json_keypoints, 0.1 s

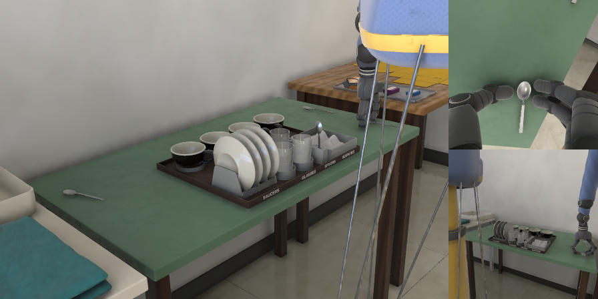R 159 -859 6, -3 -14 -99, -24 -96 14, 33, tips 0 -28 158, 15 27 160, -15 27 160. Base. Camera 144 954 618, 27 -89 -37, -96 -27 -5
{"arm": {"points": [162.8, -842.5, 124.4, 165.2, -833.7, 1.9, 152.5, -884.8, 9.5], "thumb": [0.0, -28.4, 158.0], "index": [15.2, 27.2, 160.3], "middle": [-15.2, 27.4, 160.4]}, "base": [0.0, 0.0, 0.000]}

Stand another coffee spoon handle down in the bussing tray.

{"arm": {"points": [163.2, -842.5, 124.9, 165.5, -834.3, 2.3, 153.0, -884.8, 10.0], "thumb": [0.0, -26.5, 159.1], "index": [15.2, 25.2, 160.2], "middle": [-15.2, 24.9, 160.3]}}
